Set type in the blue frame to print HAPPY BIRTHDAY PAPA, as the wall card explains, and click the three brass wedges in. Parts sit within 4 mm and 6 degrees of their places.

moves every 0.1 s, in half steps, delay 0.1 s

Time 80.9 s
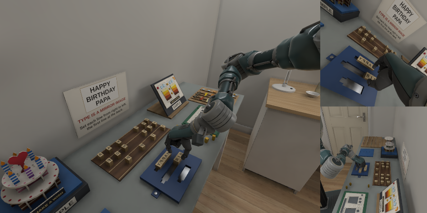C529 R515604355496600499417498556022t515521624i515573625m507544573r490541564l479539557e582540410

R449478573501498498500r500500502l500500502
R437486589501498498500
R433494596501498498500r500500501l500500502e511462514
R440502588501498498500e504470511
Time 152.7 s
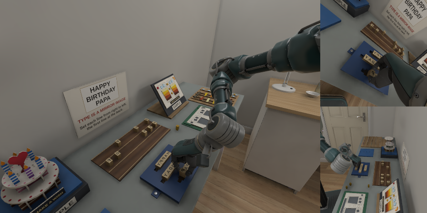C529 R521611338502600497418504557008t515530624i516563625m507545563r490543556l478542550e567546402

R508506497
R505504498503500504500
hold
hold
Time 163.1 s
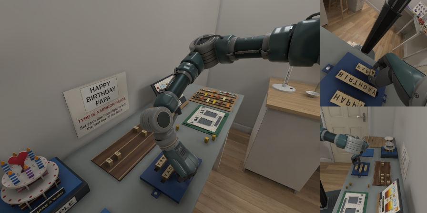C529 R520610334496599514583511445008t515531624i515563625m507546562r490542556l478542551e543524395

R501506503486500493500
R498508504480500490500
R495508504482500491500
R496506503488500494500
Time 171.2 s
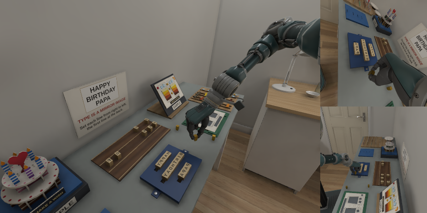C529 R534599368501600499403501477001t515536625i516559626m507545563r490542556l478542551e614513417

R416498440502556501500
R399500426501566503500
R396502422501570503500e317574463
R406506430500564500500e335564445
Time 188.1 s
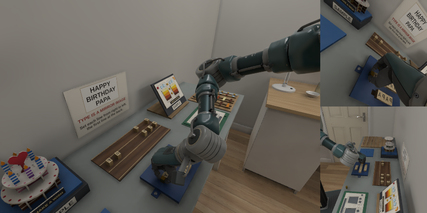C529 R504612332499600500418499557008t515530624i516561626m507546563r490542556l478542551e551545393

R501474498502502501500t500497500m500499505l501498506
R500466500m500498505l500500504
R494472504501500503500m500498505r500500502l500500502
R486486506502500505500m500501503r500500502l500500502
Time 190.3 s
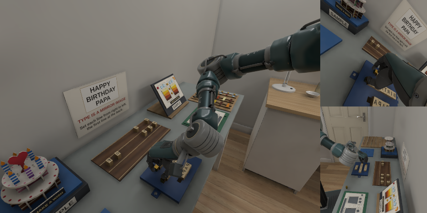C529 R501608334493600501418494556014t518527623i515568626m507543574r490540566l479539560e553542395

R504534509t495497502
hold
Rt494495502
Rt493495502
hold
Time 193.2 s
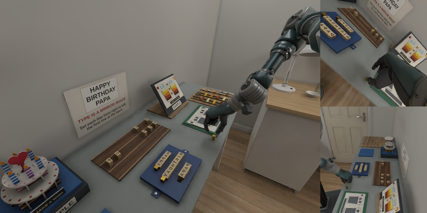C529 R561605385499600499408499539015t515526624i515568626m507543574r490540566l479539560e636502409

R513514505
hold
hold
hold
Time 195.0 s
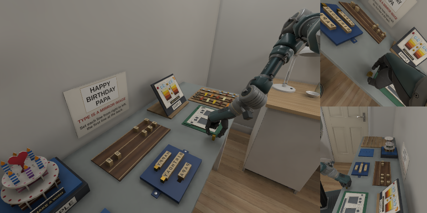C529 R563612387500600499408500539015t515526624i515568626m507543574r490540566l479539560e632505411

R501512498
R501506498
hold
hold
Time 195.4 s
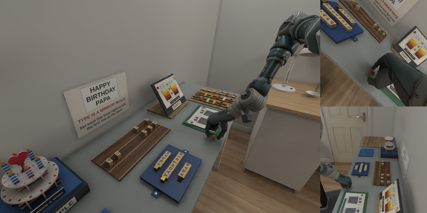C529 R563613387499600500408499539015t515526624i515568626m507543574r490540566l479539560e631506412

Rt500505500i500494500
hold
Rt500505500i500494500
Rt500504500i501494500
Rt500504500i501494500
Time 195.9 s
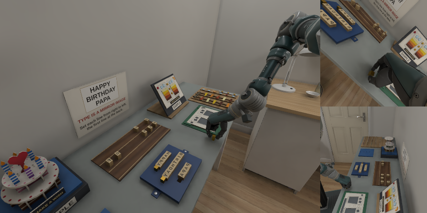C529 R563613387499600500408499539006t515531624i516561626m507543574r490540566l479539560e631506412

Rt500504500i501493500
hold
Rt500504499i500495498
Rt501509497i501491496m500500498r500500498l500500498
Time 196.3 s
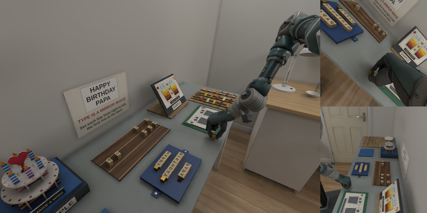C529 R563613387499600500408499539003t515533625i516557626m507543574r490540566l479539560e631506412

Rt501512496i502488495m500500497r500500497
R499494497i502489496m500500497l501500497
R499482497t501513496i502488496m500500497r500500497
R499466497t501512496m500500497r500500497l501501497
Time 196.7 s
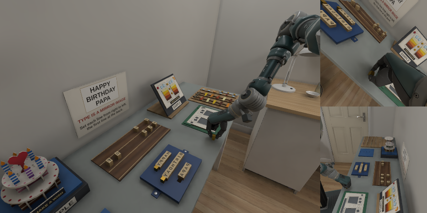C529 R562612387499600500408499539001t515534624i516557626m507543571r490540563l479539557e632505411

R501454498m500500497
R493452496m500500497r500500497l500500498
R477462493500502500500m500500497l500500498
R453474487500504500500m500500497r500501497l500500498
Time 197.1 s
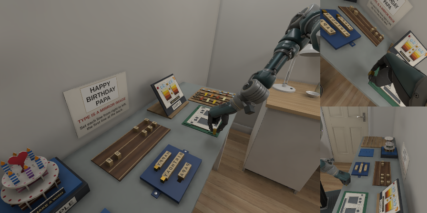C529 R561603386499600500408499539001t515534624i516557626m507544567r490540559l479540554e637501409

R428480479500506500500
R406486468500508500500m500501497r500501498l500501498
R391490454500508500500
R387492436500510500500
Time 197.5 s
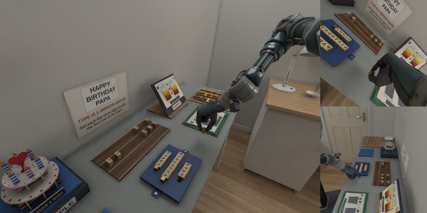C529 R542600380499600499410500544002t515534624i516557626m507545563r490541557l479541552e620511415

R392494421500510500500r499501499l500501499
R408496406500510500500e338562496
R427500391500510500500e338562478
R447502383502508501500e350566460
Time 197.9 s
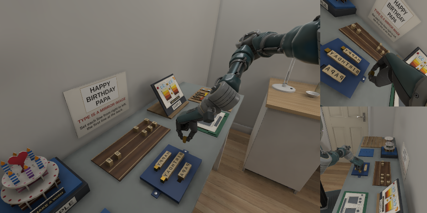C529 R522599361500600498414500551002t515534624i516557626m507545563r490542556l478542551e586525415

R469506381502508501500e366568445
R484508391502508501500
R493512407500506500500
R500516428500504500500
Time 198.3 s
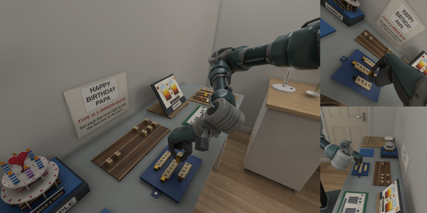C529 R517601338500600499417500555002t515534624i516557626m507545563r490542556l478542551e562539403

R502522452500504500500
R503526472e482520478
R502526487e495508493
R502520496
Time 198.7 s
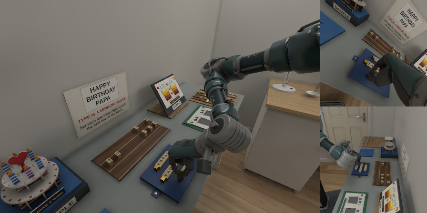C529 R517606331500600499418500557002t515534624i516557626m507545563r490542556l478542551e557545397

R503514499
R501508498
hold
hold
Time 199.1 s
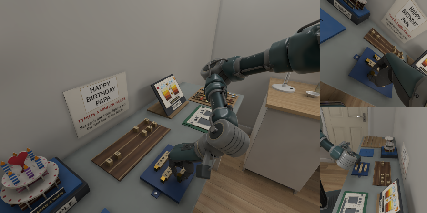C529 R517609331500600499418501557002t515534624i516557626m507545563r490542556l478542551e557546396

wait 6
R504498497
hold
hold
R501500498
hold
R503504499502500501500
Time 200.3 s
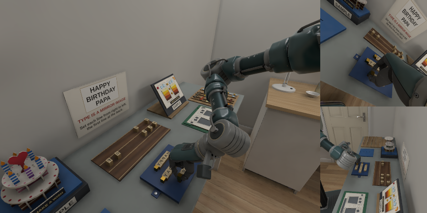C529 R517608331500600499418501557002t515534624i516557626m507545563r490542556l478542551e557546397

R504506500503498504500
R505510498
R503510499
R501510498
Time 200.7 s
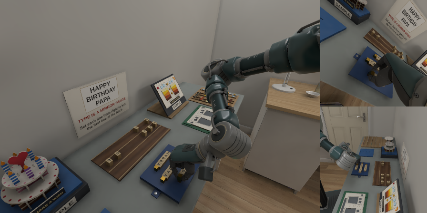C529 R518610332498600500417499556002t515534624i516557626m507545563r490542556l478542551e558547396

R499508497
R500506496
R501504498
hold
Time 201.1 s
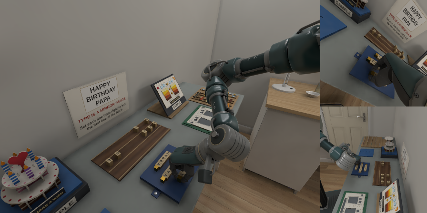C529 R518612332498600500417499556002t515534624i516557626m507545563r490542556l478542551e558547396

hold
Rt501509498i501490497r500501500
Rt500503499i500497499
Rt500499500i500501500r500499500
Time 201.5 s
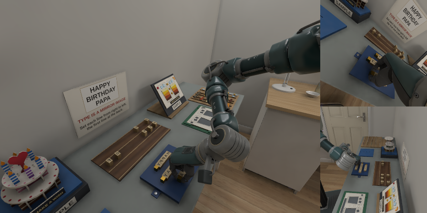C529 R518612332498600500417499556002t515534624i516557626m507545563r490542556l478542551e558547396

Rt500499500i500501500r500499500
Rt500498500i500502500
Rt500498500i500503500
R502494496t500494500i499508500m500500502r500500501l500499501
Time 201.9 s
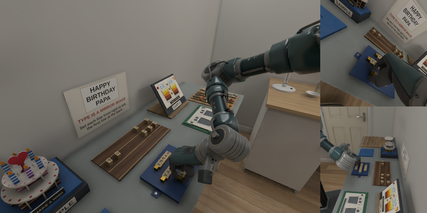C529 R518612332498600500417499556005t515532624i516559626m507545563r490541556l478542551e558547396

R502486496t500491500i499511499m500498504r500499504l500499503
R501474498t500494500i499508500m500499507
R500466500t501499500i500503500m500500504r500499507l501499506
R494472504504500502500t500502500m500500503l501500504e493482505
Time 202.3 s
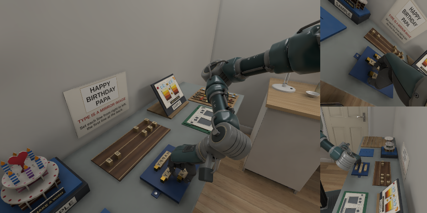C529 R518608332498600500417499556017t515524624i515569625m507543568r490540560l478540554e558546397

R485486508504502505500m500500502r500500504l500500503e494486504
R482496509504502506500i500499500r500500502l500500502e499492506
R484500510501500507500m499500502r500500502
R490500506m499500502
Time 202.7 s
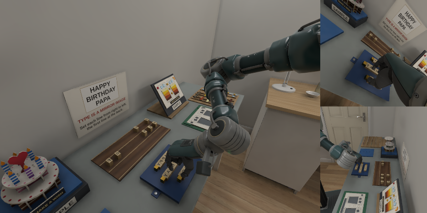C529 R515606334495600502418495557015t515526624i515568626m507543571r490540565l478540558e557544398

R497500501502500501500m500500502
Rm500500502l501499501
hold
Rm500501502
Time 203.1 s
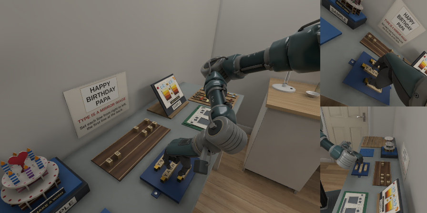C529 R513606335494600502418494557015t515526624i515568626m506543573r490540566l479539559e557544398

hold
hold
R502506496
R502512496
R503514499
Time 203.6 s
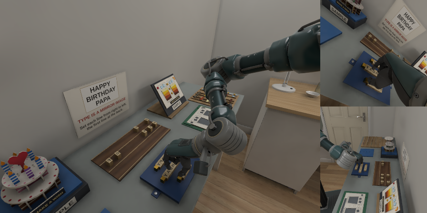C529 R514607335494600502418494557015t515526624i515568626m506544575r490540566l479539560e557545397

R504514502
R505514503
R506520505t500499500
R505524507
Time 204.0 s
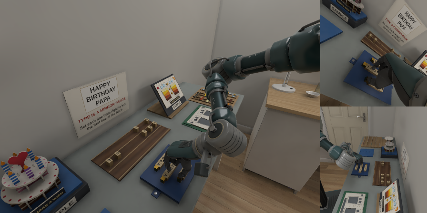C529 R514608335494600502418494556014t516527624i515568626m506544575r490540566l479539560e559545398

R505528507
R505530507t498498501
R504534509503502499500
Rt497496502
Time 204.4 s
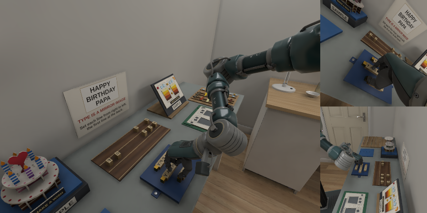C529 R515608335494600500418495557013t517528623i515568626m506544575r490540566l479539560e560545399

Rt496496502
Rt495495503
hold
R502532505t494494503
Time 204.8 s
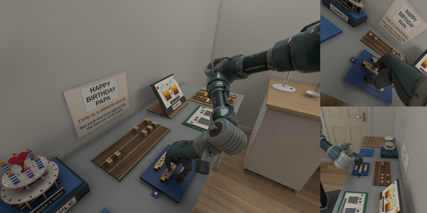C529 R515608335494600499418495557013t517528624i515568626m506544575r490540566l479539560e560545399

R501526503t494493502
R500516500t493493501e489504490
R497506496t493492501
R496494494
